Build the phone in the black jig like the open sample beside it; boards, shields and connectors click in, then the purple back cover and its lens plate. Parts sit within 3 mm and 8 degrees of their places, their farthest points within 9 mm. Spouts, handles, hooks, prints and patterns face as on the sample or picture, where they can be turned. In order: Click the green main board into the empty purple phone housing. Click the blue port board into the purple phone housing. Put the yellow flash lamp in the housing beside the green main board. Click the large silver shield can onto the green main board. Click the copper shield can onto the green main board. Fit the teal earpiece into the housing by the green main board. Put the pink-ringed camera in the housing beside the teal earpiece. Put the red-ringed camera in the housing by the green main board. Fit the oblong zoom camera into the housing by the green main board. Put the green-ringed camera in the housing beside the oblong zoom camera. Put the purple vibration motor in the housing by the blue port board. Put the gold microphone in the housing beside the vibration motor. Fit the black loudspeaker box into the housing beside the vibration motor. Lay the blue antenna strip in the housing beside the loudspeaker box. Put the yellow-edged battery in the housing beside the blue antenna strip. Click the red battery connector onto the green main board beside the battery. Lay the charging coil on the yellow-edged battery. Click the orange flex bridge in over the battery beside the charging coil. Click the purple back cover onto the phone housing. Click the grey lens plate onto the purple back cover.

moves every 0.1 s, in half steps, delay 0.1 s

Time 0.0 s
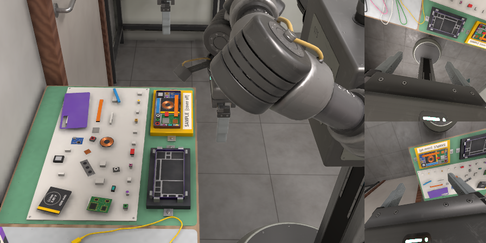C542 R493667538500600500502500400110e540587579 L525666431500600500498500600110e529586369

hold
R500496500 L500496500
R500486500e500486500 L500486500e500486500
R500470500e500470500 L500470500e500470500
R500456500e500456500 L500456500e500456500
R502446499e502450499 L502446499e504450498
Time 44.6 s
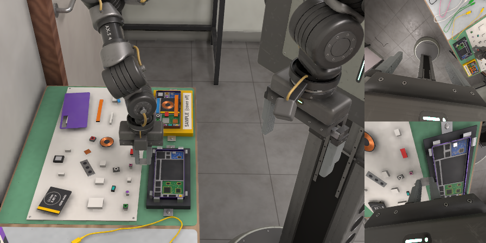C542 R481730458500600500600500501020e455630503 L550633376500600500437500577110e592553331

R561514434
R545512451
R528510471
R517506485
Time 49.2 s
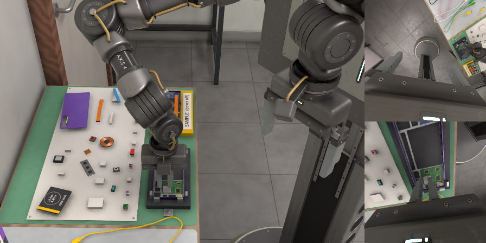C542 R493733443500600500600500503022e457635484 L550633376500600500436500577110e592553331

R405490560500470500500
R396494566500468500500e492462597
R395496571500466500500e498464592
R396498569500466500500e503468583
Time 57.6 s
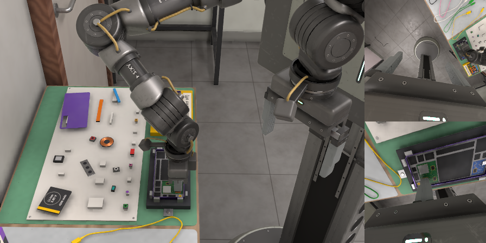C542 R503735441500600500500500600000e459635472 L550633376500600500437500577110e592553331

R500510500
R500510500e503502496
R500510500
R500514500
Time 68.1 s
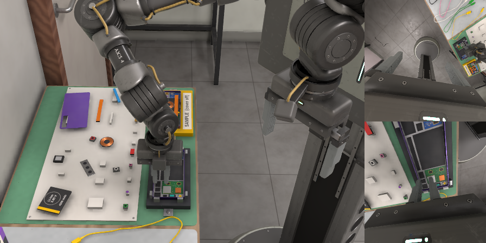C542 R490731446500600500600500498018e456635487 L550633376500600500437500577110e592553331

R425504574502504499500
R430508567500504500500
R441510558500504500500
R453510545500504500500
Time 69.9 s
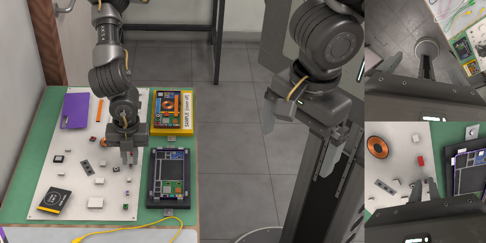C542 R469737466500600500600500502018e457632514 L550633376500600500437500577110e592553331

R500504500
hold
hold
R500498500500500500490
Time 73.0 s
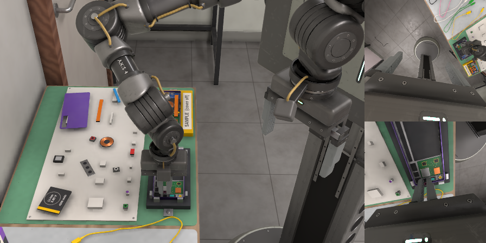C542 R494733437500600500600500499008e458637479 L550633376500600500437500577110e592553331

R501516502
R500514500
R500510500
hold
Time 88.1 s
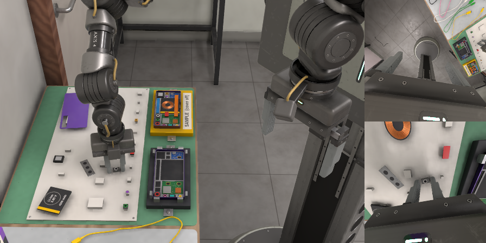C542 R459741462500600500598500519027e456633510 L550633376500600500437500577110e592553331

hold
hold
hold
hold
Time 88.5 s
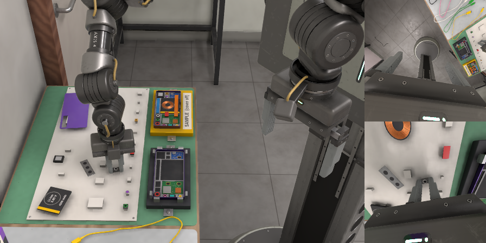C542 R459741462500600500598500519018e456633510 L550633376500600500436500577110e592553331

hold
R500500500500500500497
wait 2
R503494501
R503486501
R500478500
R501472497500498500500
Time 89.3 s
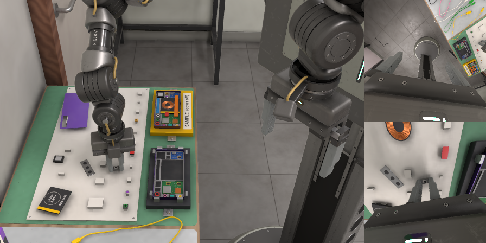C542 R460739462500600500598500519018e456632510 L550633376500600500436500577110e592553331

R506468495500490500500
R518468491500478500500
R532468484500458500500
R547472477500440500500e493482472
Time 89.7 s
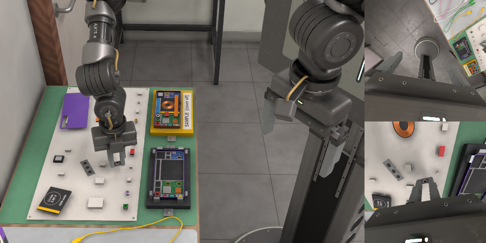C542 R462733461499600500596501530018e455629511 L550633376500600500436500577110e592553331

R558480472500426500500e493486459
R564488467500418500500
R567498465502416499500
R567506468502416499500
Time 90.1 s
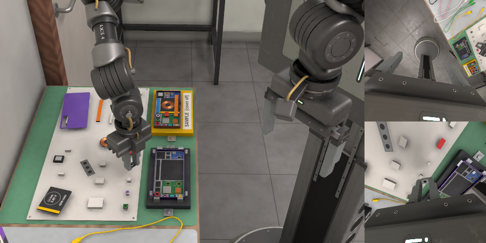C542 R474729455499600500568501574018e454626504 L550633376500600500436500577110e592553331

R563510469500420500500
R558514472499426498500e505514442
R549514476499438498500
R536512482500454500500
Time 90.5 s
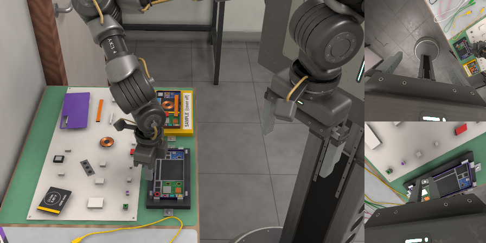C542 R486731449500600500520500598018e455629492 L550633376500600500437500577110e592553331

R523508489500472500500
R513506494500484500500
hold
hold
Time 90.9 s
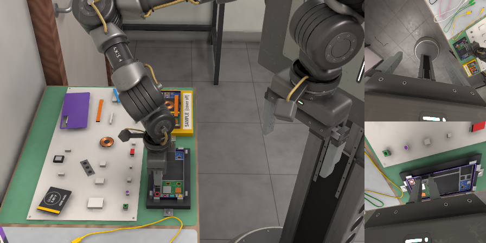C542 R490733446500600500500500600018e455631486 L550633376500600500437500577110e592553331

hold
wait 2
R501508502
R501514502
R501518502
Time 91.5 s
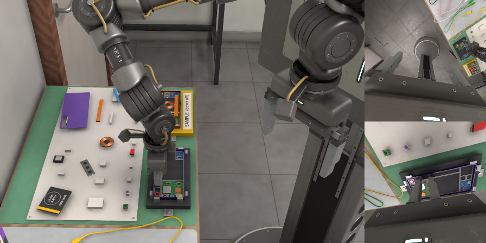C542 R490733446500600500501500600018e456632486 L550633376500600500436500577110e592553331

R500516500
R500512500
hold
hold
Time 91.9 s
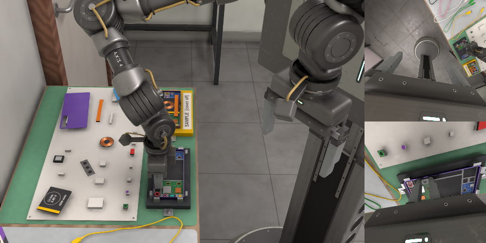C542 R490737447500600500501500600018e456634486 L550633376500600500436500577110e592553331

hold
R500500500
hold
hold
R500500500500500500505
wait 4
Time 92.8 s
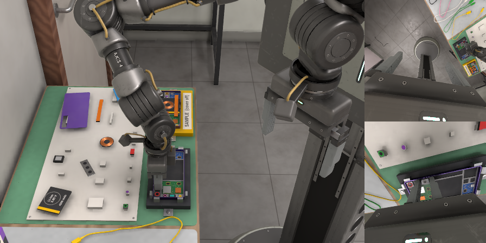C542 R490737447500600500501500600023e456634486 L550633376500600500437500577110e592553331

hold
R500488500
R499478498
R491476491500500500497
R482480482500500500497
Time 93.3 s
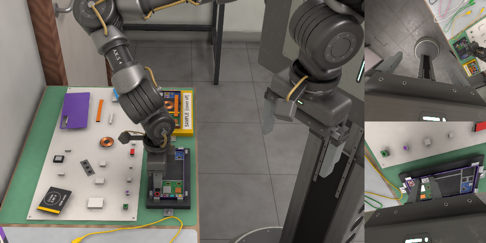C542 R490734446500600500501500600023e456633486 L550633376500600500436500577110e592553331

R463484465500502500500
R448488452500504500500
R438496446e501482470
R437500444500504500500
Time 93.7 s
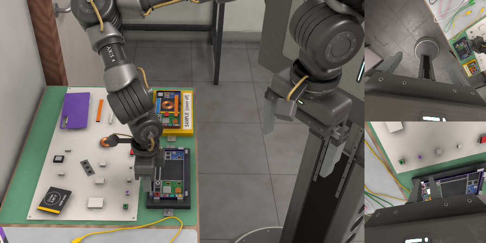C542 R482731439500600500502500600020e455630484 L550633376500600500436500577110e592553331

R444504449
R456506459
R472506474
R484504486501502502500
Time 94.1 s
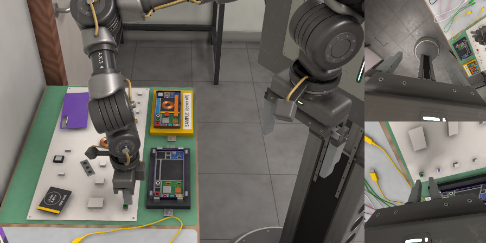C542 R471732430501600500504500600020e456628478 L550633376500600500437500577110e592553331

hold
R499500498
hold
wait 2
R500506500498492501500
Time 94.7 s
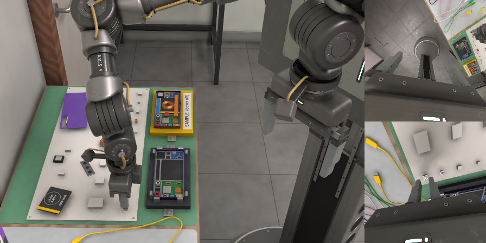C542 R470733428500600501505499600020e457628476 L550633376500600500437500577110e592553331

R500512500498484501500
R501518502500482500500
R501520502500486500500
R503520501500492500500
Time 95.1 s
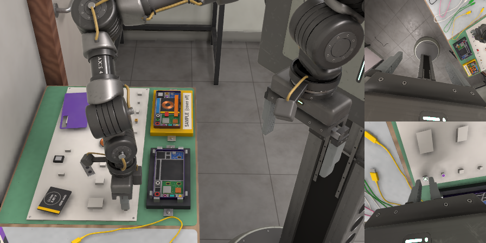C542 R470735429500600500495500600020e457629476 L550633376500600500436500577110e592553331

R500514500
R500508500
R500504500
hold
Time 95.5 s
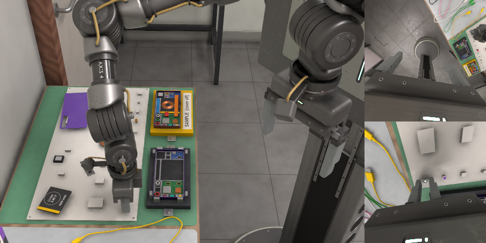C542 R470738429500600500493500600020e457631476 L550633376500600500436500577110e592553331

hold
R500500500500500500490
hold
hold
hold
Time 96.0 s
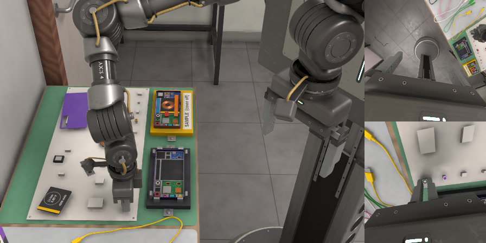C542 R470738428500600500493500600012e457631475 L550633376500600500436500577110e592553331

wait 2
R501490502
R503480501
R510470506
R520468513500502500500
R536472525500504500500
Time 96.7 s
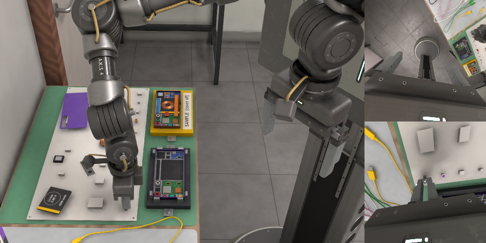C542 R471735429500600500493500600012e457629476 L550633376500600500437500577110e592553331

R552480535499506498500e495492518
R561492539499508498500e496496515
R562500541502508499500e499508512
R555508535502506499500e502518508
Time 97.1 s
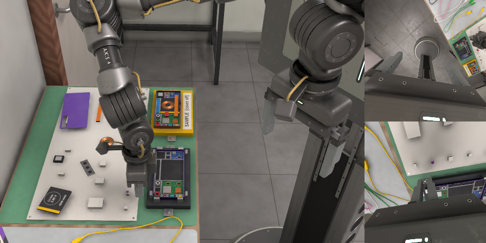C542 R480731435500600499497501600012e456627480 L550633376500600500437500577110e592553331

R545512529500504500500e503518505
R529510519e502512504
R517506512500502500500
hold
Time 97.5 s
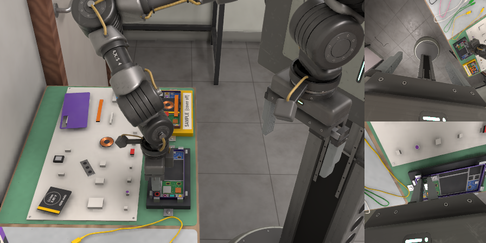C542 R489733441500600499500501600012e456630481 L550633376500600500437500577110e592553331

hold
hold
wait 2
R500504500
R500510500
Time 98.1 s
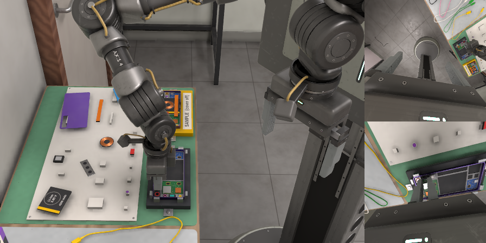C542 R490733442500600500501500600012e456631481 L550633376500600500436500577110e592553331

R501514502
R501512502
R500506500
hold
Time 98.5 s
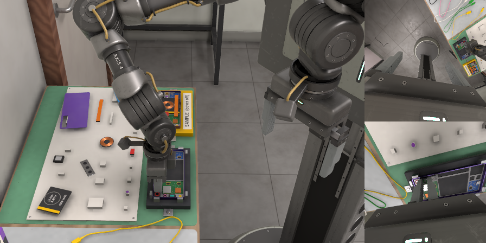C542 R490735442500600500501500600012e457633482 L550633376500600500437500577110e592553331

hold
R502500499
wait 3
R500500500500500500505
hold
hold
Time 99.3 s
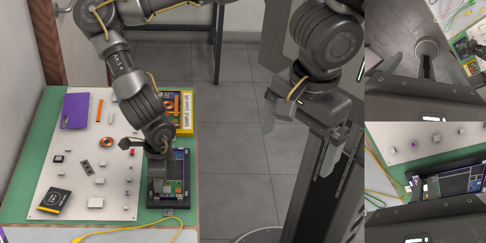C542 R490735442500600500501500600012e457633481 L550633376500600500437500577110e592553331

hold
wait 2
R500496500
R498490501500500500503
R484490499
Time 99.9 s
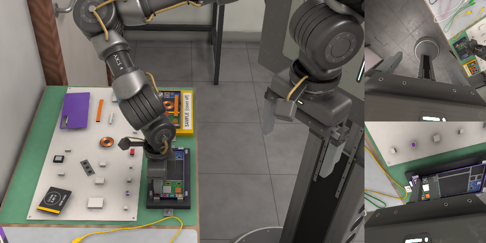C542 R490735442500600500501500600017e457633481 L550633376500600500437500577110e592553331

R468492498
R445496498
R429498497
R424498495
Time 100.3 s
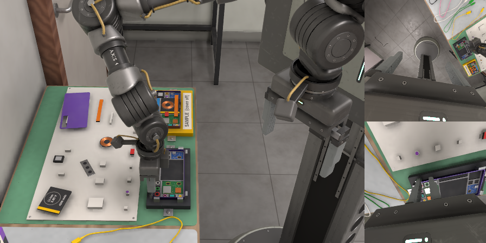C542 R484734441500600500501500600020e456630484 L550633376500600500437500577110e592553331

R433498495
R454498496
R473500500
hold
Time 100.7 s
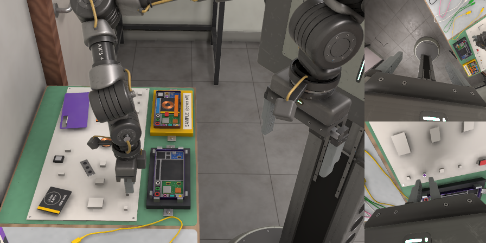C542 R471734440500600500501500600020e455628488 L550633376500600500437500577110e592553331

R498500501
hold
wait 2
R500506500
R500512500502500499500
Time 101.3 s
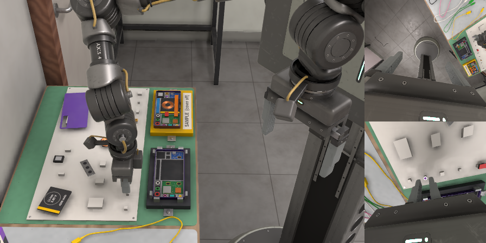C542 R469734441500600500501500600020e455628488 L550633376500600500436500577110e592553331

R500518500
R500520500
R500520500
R503514501
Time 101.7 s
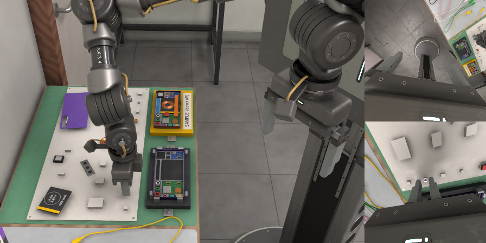C542 R469737440500600501501499600020e455630487 L550633376500600500437500577110e592553331

R501508502
R500504500
hold
hold
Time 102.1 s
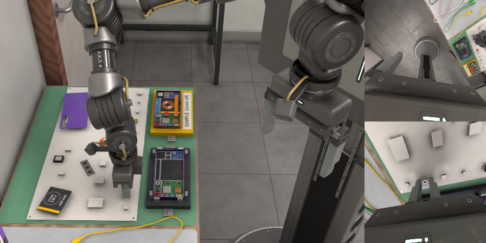C542 R469739441500600501501499600020e456632487 L550633376500600500437500577110e592553331

R500500500500500500489
hold
hold
hold
hold
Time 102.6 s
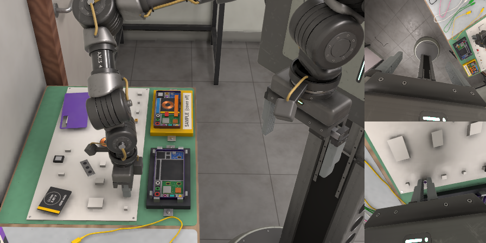C542 R469739441500600501501499600009e456632487 L550633376500600500437500577110e592553331

hold
R500488500e496484497
R503478501e496480500
R509470509
R520470523
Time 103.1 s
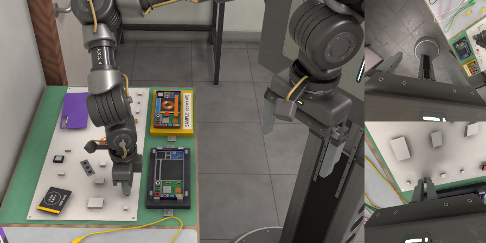C542 R470736441500600500501500600009e455630486 L550633376500600500436500577110e592553331

R534470543
R549474560
R563484574
R568494580e501508553
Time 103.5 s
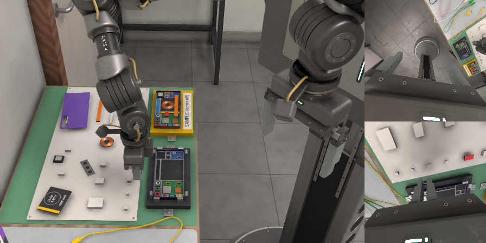C542 R477731450500600500501500600009e454627493 L550633376500600500437500577110e592553331

R571506581e503514547
R564512576e506520544
R552514561e507522537
R542514549e507520528
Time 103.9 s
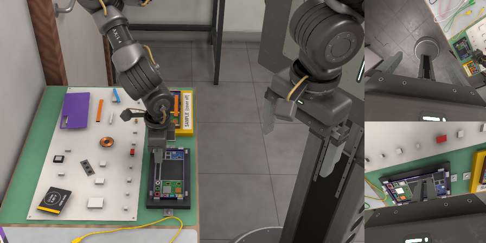C542 R491732466500600500501500600009e455629503 L550633376500600500436500577110e592553331

R526510530
R512506516
hold
R503500501
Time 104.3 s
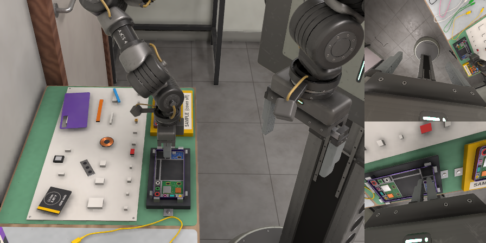C542 R495734472500600500501500600009e456632508 L550633376500600500436500577110e592553331

hold
hold
R500500500
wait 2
R500506500
R500512500498498501500
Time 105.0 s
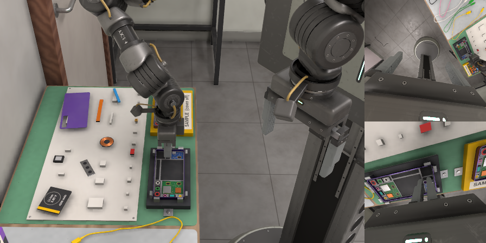C542 R496734472500600501501499600009e456632508 L550633376500600500437500577110e592553331

R500516500
R498514501
R500510500
hold
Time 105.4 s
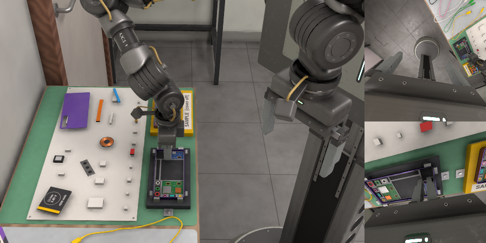C542 R495736472500600500500500600009e456634508 L550633376500600500437500577110e592553331

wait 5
R500500500500500500505
hold
hold
hold
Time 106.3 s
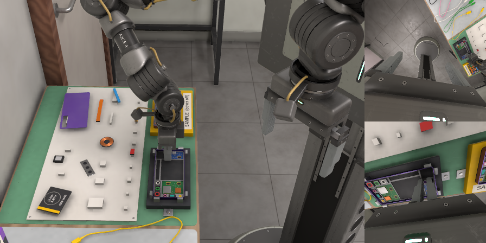C542 R495737472500600500500500600009e456635509 L550633376500600500436500577110e592553331

hold
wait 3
R500490500
R498480501500498500503
R494474510500490500500
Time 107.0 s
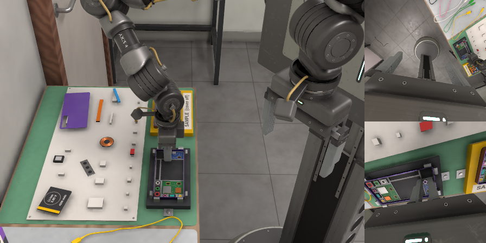C542 R495736472500600500500500600014e456635509 L550633376500600500436500577110e592553331

R486478522500476500500
R474482542500454500500
R461486561500434500500
R452490575500420500500
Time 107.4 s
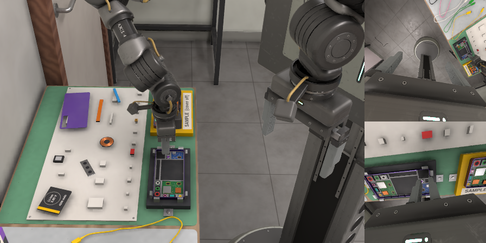C542 R493732476500600500483500598017e456630516 L550633376500600500436500577110e592553331

R447492584500410500500
R445498589500404500500
R446502586500406500500
R448508581500410500500
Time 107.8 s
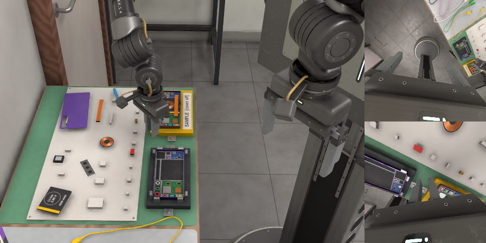C542 R482730492500600500430500572017e463624539 L550633376500600500437500577110e592553331

R452510575501416502500
R461512561501430502500
R470510548500446500500
R481506529500466500500
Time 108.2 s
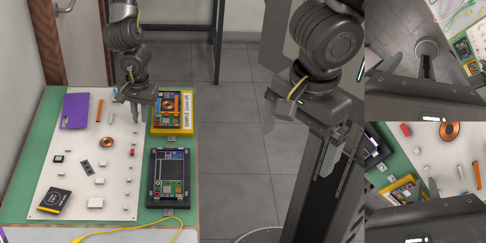C542 R473732507500600500403500523017e471620553 L550633376500600500436500577110e592553331

R490502516500482500500
R498500505500492500500
hold
hold
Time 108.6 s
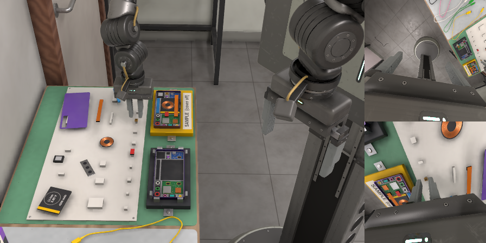C542 R470733512500600500400500506017e473620555 L550633376500600500436500577110e592553331

R500500500
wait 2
R500506500500496500500
R498512501500492500500
R498518501500492500500
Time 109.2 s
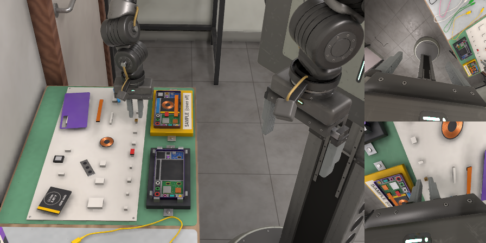C542 R470734511500600500400500505017e473620555 L550633376500600500437500577110e592553331

R498520501500494500500
R501520502
R500514500
R500508500
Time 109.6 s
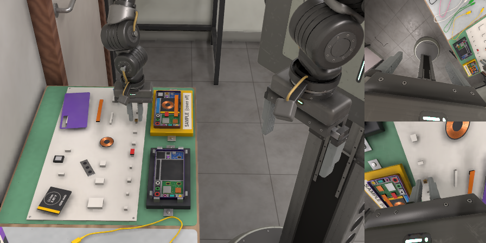C542 R470737512500600500400500500017e472621553 L550633376500600500437500577110e592553331

hold
hold
R500500500500500500491
hold
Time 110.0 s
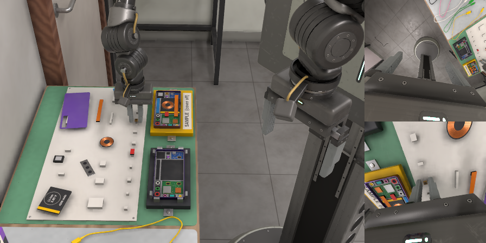C542 R470739512500600500400500500017e471622553 L550633376500600500437500577110e592553331

hold
hold
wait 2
R502490499
R503480496
